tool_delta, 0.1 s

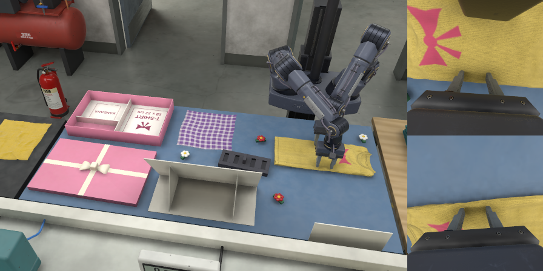R 535 1191 1074, 1 100 0, -99 1 17, 49. L 557 1190 1208, 0 100 0, -99 0 16, 51. Base. Camera 1213, 0 69 73, 100 0 0

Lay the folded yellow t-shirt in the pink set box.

R500500503 L500500503500500500501 B500500500
